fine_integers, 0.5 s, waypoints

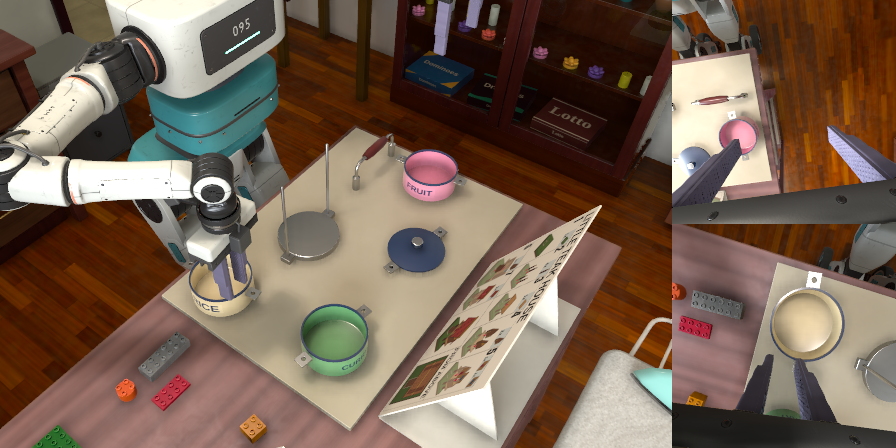R 398 -335 108, 0 0 -100, -13 99 0, 32. L 439 350 302, 0 0 -100, 0 100 0, 128. Camera 964 -780 1010, -41 55 -73, 80 60 0
39846,-33523,10827,-2114,31323,-49,3155,43925,35046,30214,-27,31405,-12,12800

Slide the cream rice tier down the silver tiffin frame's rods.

35205,-36883,8327,-2116,31323,-51,3155,43930,35021,30214,-26,31406,-10,12800
